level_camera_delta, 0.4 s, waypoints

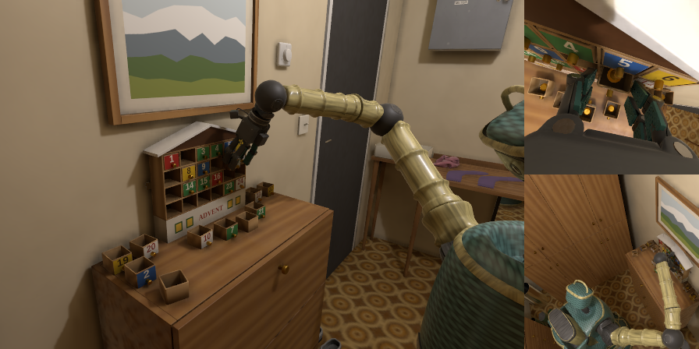R -68 270 955, -41 87 29, 58 0 81, 60. Camera 468, 1 32 95, 100 -3 0

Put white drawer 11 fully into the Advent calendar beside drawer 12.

R502501498500500500502
